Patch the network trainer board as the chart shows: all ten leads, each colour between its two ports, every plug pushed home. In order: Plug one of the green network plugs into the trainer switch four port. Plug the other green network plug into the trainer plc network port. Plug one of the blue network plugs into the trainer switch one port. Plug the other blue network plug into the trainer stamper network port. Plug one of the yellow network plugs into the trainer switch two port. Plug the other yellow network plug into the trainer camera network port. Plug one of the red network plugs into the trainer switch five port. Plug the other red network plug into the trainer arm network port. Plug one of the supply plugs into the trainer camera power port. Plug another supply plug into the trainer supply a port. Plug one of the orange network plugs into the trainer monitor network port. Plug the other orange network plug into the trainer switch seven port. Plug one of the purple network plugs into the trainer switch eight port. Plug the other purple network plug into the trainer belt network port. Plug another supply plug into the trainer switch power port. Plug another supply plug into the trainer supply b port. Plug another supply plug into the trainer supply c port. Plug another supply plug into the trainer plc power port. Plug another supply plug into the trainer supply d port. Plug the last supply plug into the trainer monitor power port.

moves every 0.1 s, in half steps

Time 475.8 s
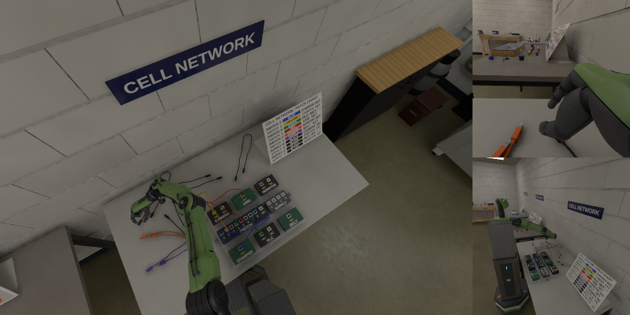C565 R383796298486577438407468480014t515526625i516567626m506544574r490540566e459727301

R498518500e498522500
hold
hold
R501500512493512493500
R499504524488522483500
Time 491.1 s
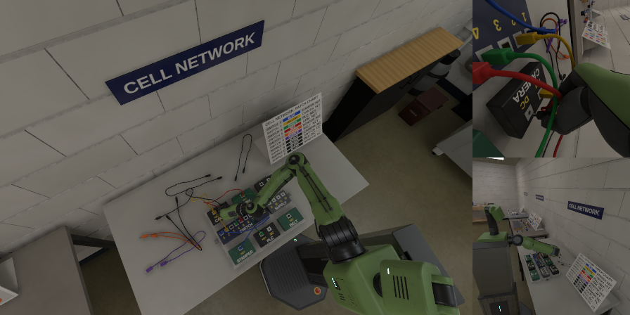C565 R488795315461571559418503442001t515535625i517557626m506545563r490543556e575733349

hold
hold
hold
R500500498
hold
hold
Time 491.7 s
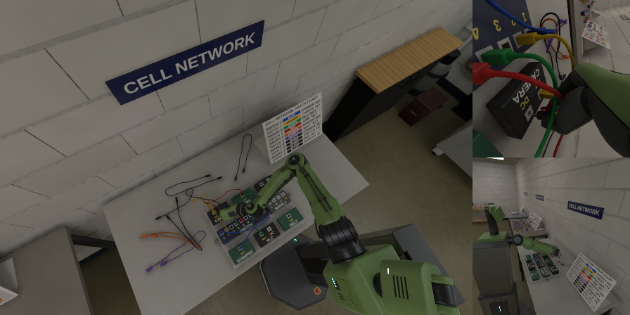C565 R487795315461571558419503442001t515535625i517557626m506545563r490543556e576733349

hold
hold
hold
R502502498494500501500
R501504494490500500500
R501506494490500500500
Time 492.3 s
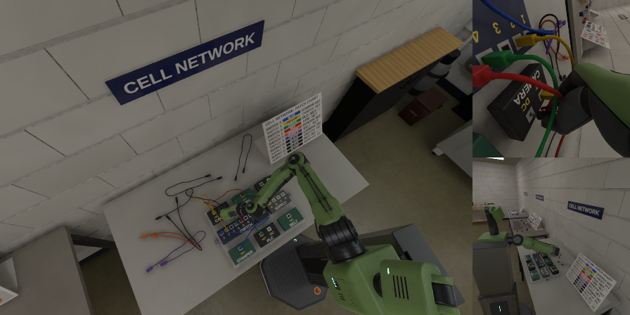C565 R488796314461573556419501442001t515535625i517557626m506545563r490543556e575732349

R499506494492502501500
R499506496494500501500
R500506498
Rt502509497i501490497
R500506500t502511496i501489496
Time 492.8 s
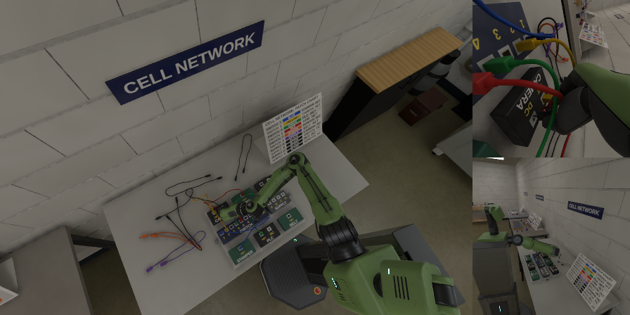C565 R487797313461576552418498442001t514535624i516558626m506545563r490543556e576732349

R500506502t502513496i501487495
R503506504500500498500t503514496i502485495r500500499
R503506504t504515495i503483494
Rt504517494i503482493
hold
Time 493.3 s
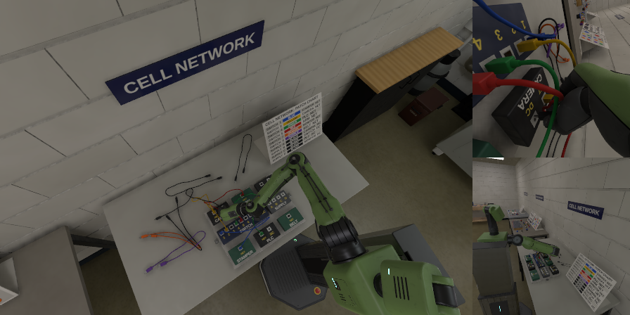C565 R488798313461576552419499442000t513537624i516558626m506545563r490543556e576732349

hold
R503504495500500500500
R506500489
R501500496
R497498505
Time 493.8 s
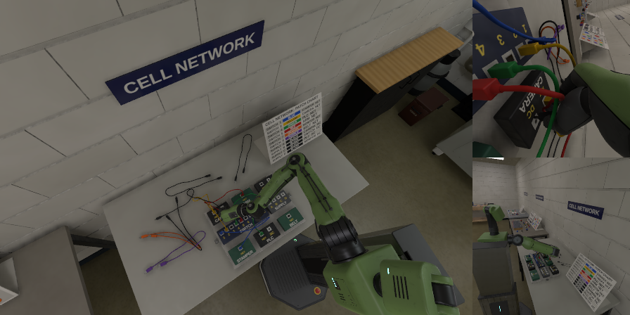C565 R488798312461576552419498442000t513537624i516558626m506545563r490543556e576733349

R497498507
R498500502t503514495i503484494
Rt503509497i502489496m500500499
Rt502507498i501491497
Ri501491497m500499500r500500501
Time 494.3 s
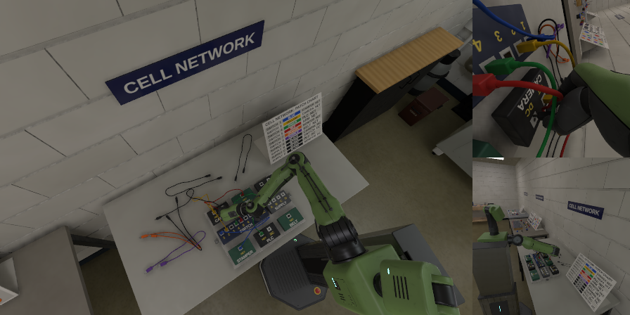C565 R488797313461576552419499442001t514536624i516558626m507545562r490543556e575732349

R503500493m500500501
R504500489m500500501
R500500498
R493498509
hold
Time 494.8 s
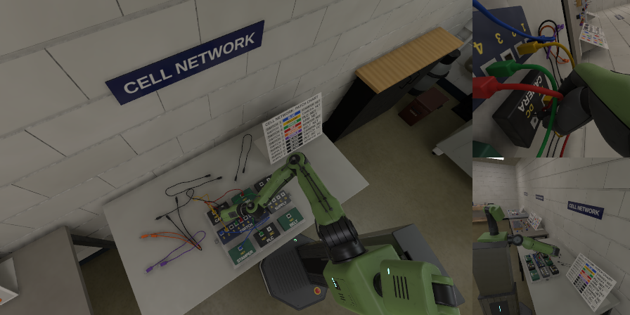C565 R488797313461576552419498442001t514535624i516558626m507545563r490543556e575732349

hold
R500500500500502502500
hold
hold
hold
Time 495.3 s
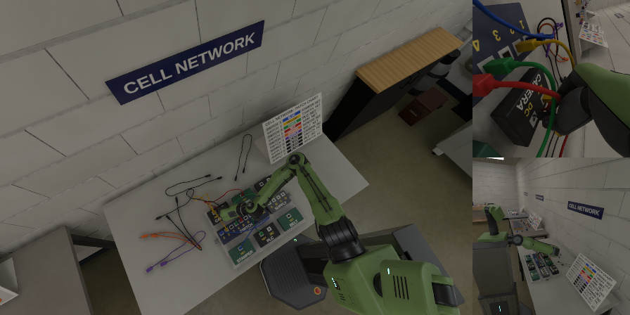C565 R488797313461576553418498443001t514535624i516558626m507545563r490543556e576733349

hold
hold
R503500493500498500500
R504500489
R502500498
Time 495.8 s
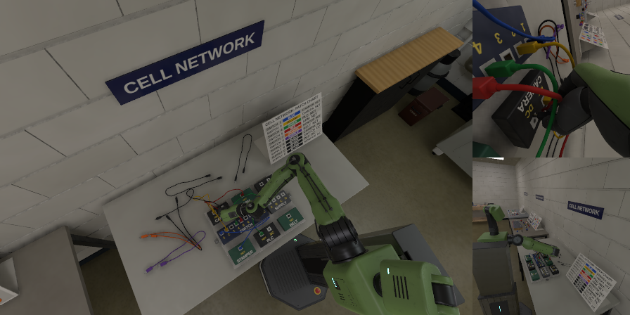C565 R488797312461576552419498442001t514535624i516558626m507545563r490543556e576733349

R497498507
R497498509500502500500
R498500502
hold
hold
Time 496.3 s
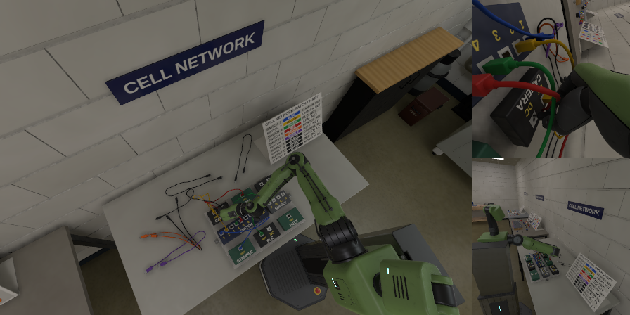C565 R488797313462576552418498443001t514535624i516558626m507545563r490543556e576732349

hold
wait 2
R503500493500498500500
R506500489
R502498498
R495498507502502500500
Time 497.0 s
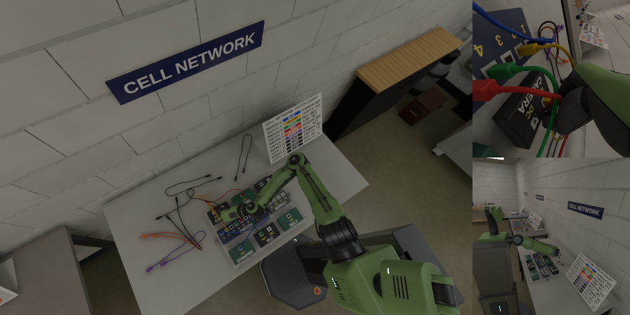C565 R488797312461576552419498442001t514535624i516558626m507545563r490543556e576733349

R495500509
hold
hold
hold
hold
hold
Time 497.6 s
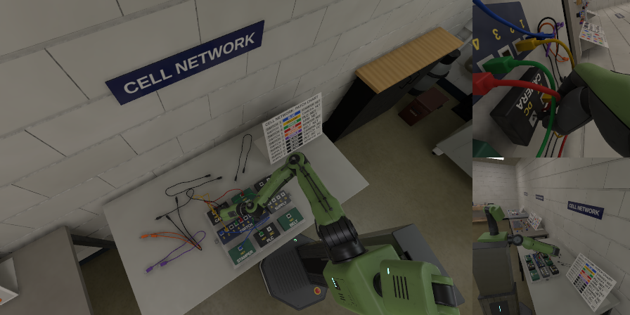C565 R488797313462576553418499442001t514535624i516558626m507545563r490543556e576732349

R503500493
R505500491500498500500
R500498498
R497498505500502500500
R497500505
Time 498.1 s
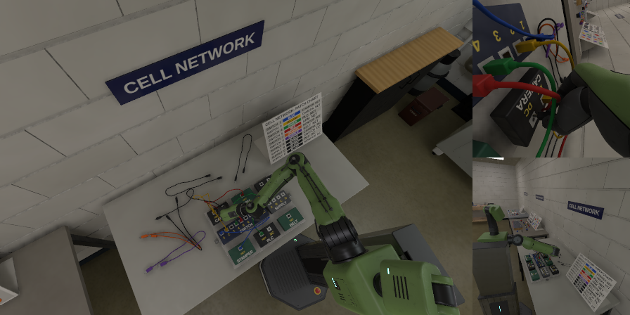C565 R488797313462576553418499443001t514535624i516558626m507545563r490543556e576732349

hold
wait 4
R500500500
R500502500500498500500
R500504500
R500504500
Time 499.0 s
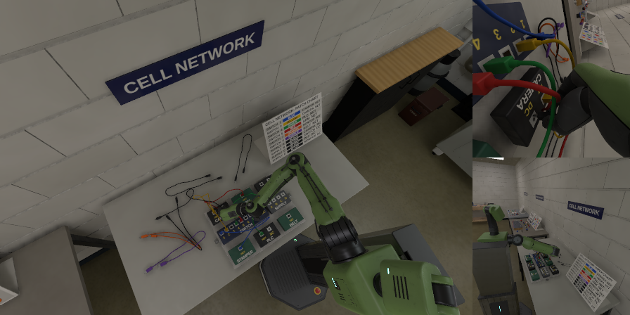C565 R488797313461576553419499442001t513535624i516558626m507545563r490543556e576733349

R500504500t502509498i501490497
R500506502t503511497i502488496
R500508502t503513496i502486495
R503508504500500498500t504514495i503485494r500500499
Rt504515495i503483494m500500499
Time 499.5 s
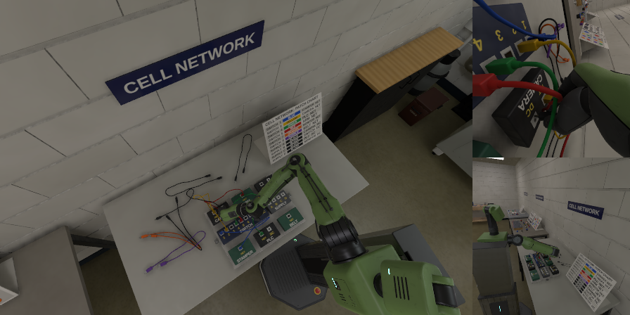C565 R488798313461576553419499442000t513537624i516558626m507545563r490543556e576733349

Rt504517494i503481493
hold
hold
R503504495500500500500
R504500489500498500500
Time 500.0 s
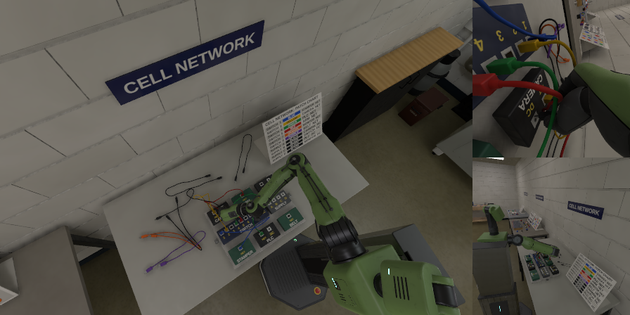C565 R488798312461576552419499442000t512537624i516558626m507545562r490543556e576734349

R502500498500500500500
R497498509
R497500509500502500500t504515495i503483493
R498500502t504513496i503484494
Rt503508498i502489497
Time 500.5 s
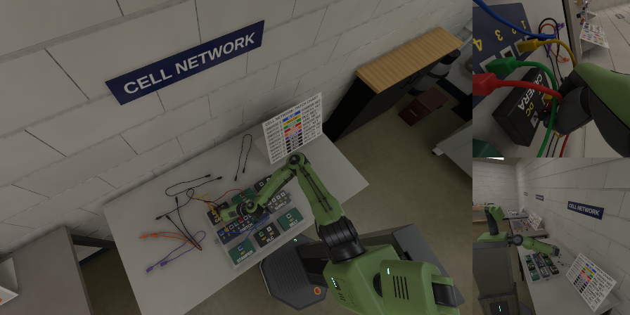C565 R488798313461576553418499442000t513536624i516558626m507545562r490543556e576733349

Rt503508498i502491497
R500500500498502500500i501490497m500500501
R498498502492512501500t502510497i501489496r500500501
R497496505489522504500t502509498i501490497
R495494507490518504500
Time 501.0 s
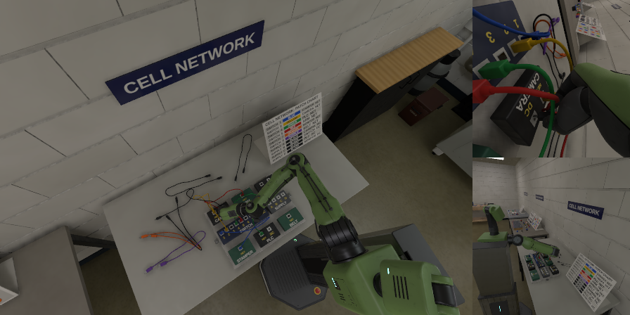C565 R488797314465578552414495449001t513536624i516558626m507545563r490543556e576734348

R493496509
R495498507
R498500502
hold
hold
R498500500
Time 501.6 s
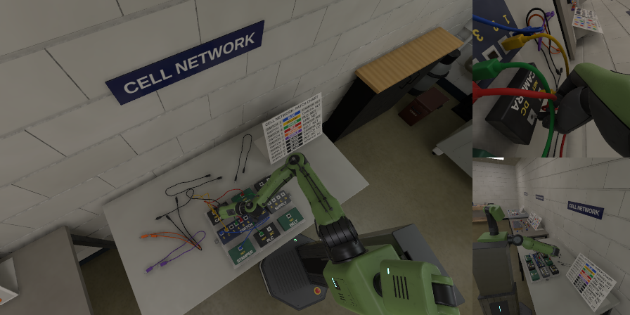C565 R487797315466579552412493452001t513535625i516558626m507545563r490543556e575733349

R498502502
R500504502
R500504500
R500504500
hold
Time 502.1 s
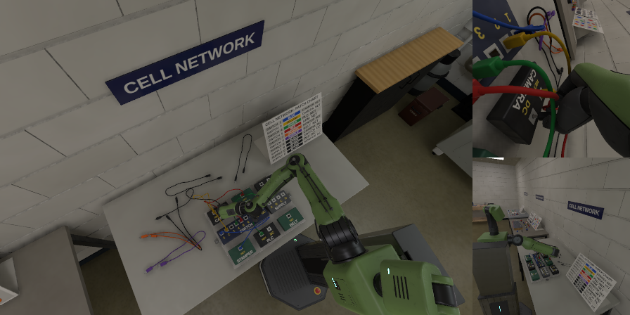C565 R487798315466579552412494452001t513535625i516558626m507545563r490543556e576734348

R500504500
R502506502t503512497i502488496
Rt503513496i502486495
Rt504515495i503484494
R500502502500500500500t504517494i503482493r500500499
